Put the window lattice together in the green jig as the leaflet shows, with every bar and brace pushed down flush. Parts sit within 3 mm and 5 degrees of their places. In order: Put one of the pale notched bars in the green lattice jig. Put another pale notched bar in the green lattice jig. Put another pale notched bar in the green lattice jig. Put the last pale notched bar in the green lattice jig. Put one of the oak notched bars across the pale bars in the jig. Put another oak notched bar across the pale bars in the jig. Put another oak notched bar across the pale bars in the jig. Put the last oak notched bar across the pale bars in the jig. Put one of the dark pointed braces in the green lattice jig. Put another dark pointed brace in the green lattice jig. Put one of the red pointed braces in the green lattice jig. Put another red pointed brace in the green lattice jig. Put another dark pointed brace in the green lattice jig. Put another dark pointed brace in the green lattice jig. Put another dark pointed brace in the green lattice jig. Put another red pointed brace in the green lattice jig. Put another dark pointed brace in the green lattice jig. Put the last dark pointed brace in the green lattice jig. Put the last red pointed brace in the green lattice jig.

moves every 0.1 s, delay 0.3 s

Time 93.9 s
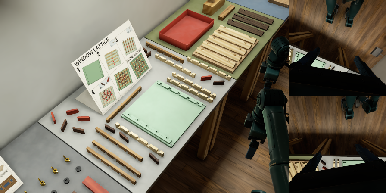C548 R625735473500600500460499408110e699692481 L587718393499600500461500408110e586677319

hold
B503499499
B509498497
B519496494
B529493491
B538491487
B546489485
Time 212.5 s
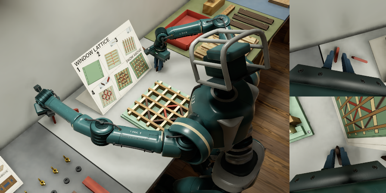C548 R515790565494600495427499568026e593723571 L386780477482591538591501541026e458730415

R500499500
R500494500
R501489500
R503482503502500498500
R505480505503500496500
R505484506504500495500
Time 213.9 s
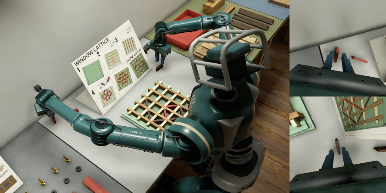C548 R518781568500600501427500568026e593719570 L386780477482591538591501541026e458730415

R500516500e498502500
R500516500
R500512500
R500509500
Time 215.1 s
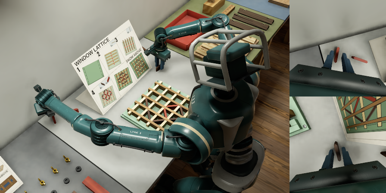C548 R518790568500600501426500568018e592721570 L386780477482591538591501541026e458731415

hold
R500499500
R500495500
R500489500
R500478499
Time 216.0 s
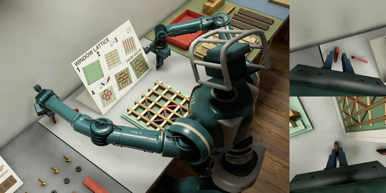C548 R518780566500600501428499570009e593718570 L386780478482591538591501541026e458731415

R509490446500518499500e496484495
R509493445499519499500
R509495445499520500500
R509498445499520500500
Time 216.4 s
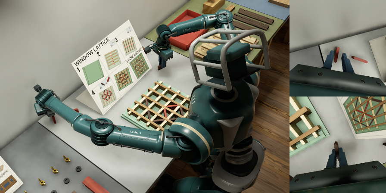C548 R521774548500600501444499583009e594713568 L386780478482591538591501541026e458731415

R509500445499519500500
R509503448500518500500
R508506454500516500500
R505508468499511500500
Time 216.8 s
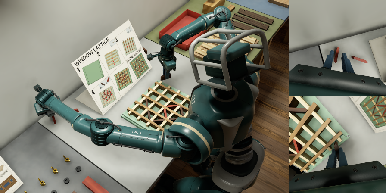C548 R525773525500600501469499595009e588707565 L386780478482591538591501541026e458730415

R503508481499507500500
R502505492
Re499497498
hold
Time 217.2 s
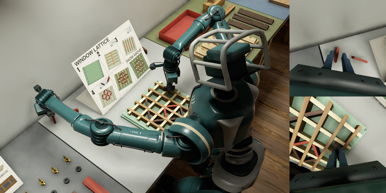C548 R527776511500600501486499599009e580704562 L386780477482591538591501541026e458730415

hold
R499505500 L500507500
R499509500 L500513500
R499511500 L499518500
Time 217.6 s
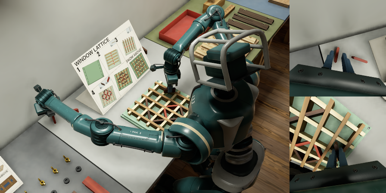C548 R527776510499600500487500599009e580704562 L386780478482591538591501541026e458730415

R500511500 L500517500
R500512500 L500514500
R500513500 L500510500
R500513500 L500506500
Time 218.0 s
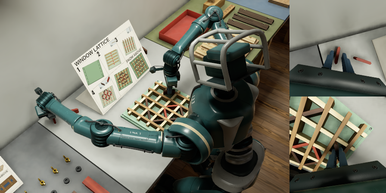C548 R527780510500600500487500599009e578705562 L386786478482591538591501541026e458734415

R500512500 L500503500501500500474
R500509500
R500506500
hold
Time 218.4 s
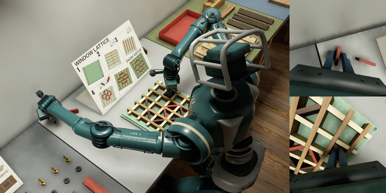C548 R527786510500600500487500599009e577708562 L386789477482590539591501541022e458735415

hold
hold
hold
hold
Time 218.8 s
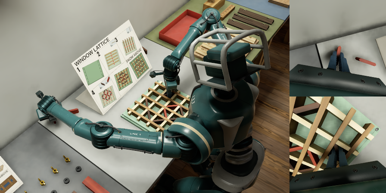C548 R527786510499600501487499599009e576708562 L386789477482590539591501541009e458735415

R500502501500500500510 L500495500
R500502501500500500506 L500489500
L501478498
R501499500 L504472495
R501495500 L512476484
R500492500 L521487473e499485448
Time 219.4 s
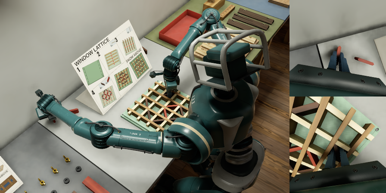C548 R527787510500600501487499599015e576709562 L386785477482590539591501541009e458733414

R499488502500501500500 L528494465
R497481510500503500500 L536495463500501499500
R494479522501506500500 L543495463
R492484538501511501500e524496506 L547495466500502499500
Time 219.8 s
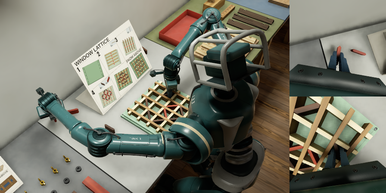C548 R527784511500600501487499599015e578707562 L393778468481590539591501541009e458727395

R492490549501514501511 L551496470
R494494554501515502500 L554497476499502499500
R496496554502515502500 L556497482499502499500
R497497555502514502500 L557497489500502499500
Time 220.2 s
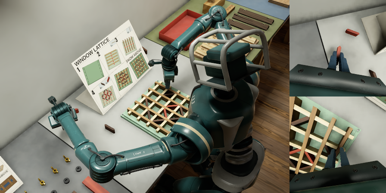C548 R524777525499600501501499600021e587706565 L412776454482590540592501540009e465726371

R497498555502514501500 L558497496500503499500
R498499555502514501500 L559497502
R497499554502515502500e511504502 L559497508500503500500
R496500554501515502500e507503502 L558499513500503500500e501494502
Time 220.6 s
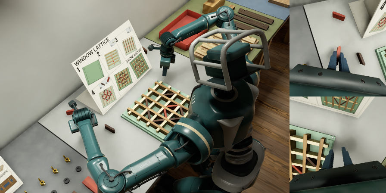C548 R523776547497600504522497598026e596710568 L435774450483590540593501537009e472729358

R493500554501515503500 L556499518500504499500
R490501553501515503500 L554498522500504499500
R486502552502515503500 L554499525499504499500
R480502550502515502500 L552500528500504499500
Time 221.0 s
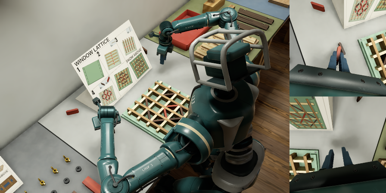C548 R521776570495600506542496591026e599712569 L459773455484590541594501533009e473727358

R474503548501515502500 L551500530500504500500e481480544
R468504544501515503500 L549500532500504500500e483476552
R464505538501514503500 L548500534500504500500e486476560
R461506532501513503500 L547500536501504499500e491479565
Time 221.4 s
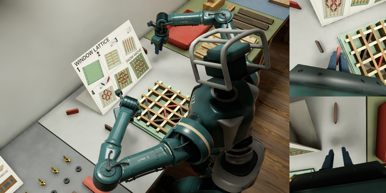C548 R514777591494599509561497579026e590715569 L481772466487590542596500528009e466721372

R464507523501510503500 L545500537501505499500e496482566
R473507514502507502500 L544501539501505499500
R484506507501504501500 L542503539500505500500
R492503502 L539504537501506500500
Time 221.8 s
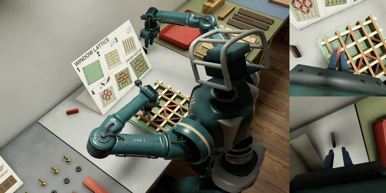C548 R500779605492599510574499567026e571720564 L500772481490590543597500522009e461712398

L532505531501505500500
R499500499 L521506521501504500500e510499531
L512505512
L504503506
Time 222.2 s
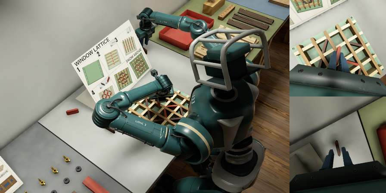C548 R496780606492599511577499564026e565723561 L516774497493590544599500515009e465709424

hold
hold
hold
L500504499
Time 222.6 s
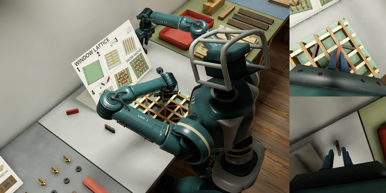C548 R496780606492599512577499564026e565723561 L519776500494589544599500513009e467709429

L500509498
L500511499
L500511500
L500512500
L500513500
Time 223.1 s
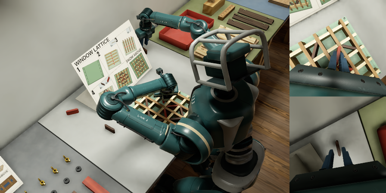C548 R496780606492599512577499564026e565723561 L519778500494589544599500513009e466711429

L500512500
L500512500
L500509500
L500506500
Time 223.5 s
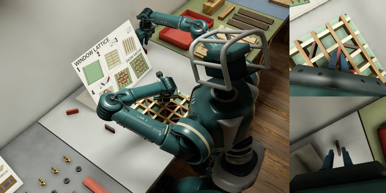C548 R496780606492599512577499564026e565723561 L519783500494589544599500513009e466714431

hold
hold
L500502500500500499510
L500502500500500499505
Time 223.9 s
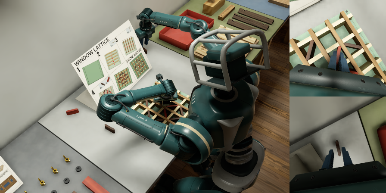C548 R496780606492599512577499564026e565723561 L519786500494589544599500513009e465715431

hold
L500498501
L500494501
L499489500
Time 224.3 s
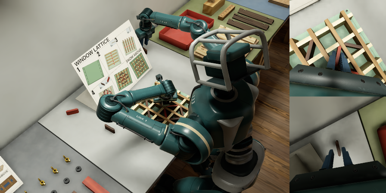C548 R496781606492599511577499564026e565723561 L519786500495589544599500513014e465716431

L495481497499499499500
L488476492497496498500e498484481
L475480486495491496500e494488470
L465488479493488494512e491497461
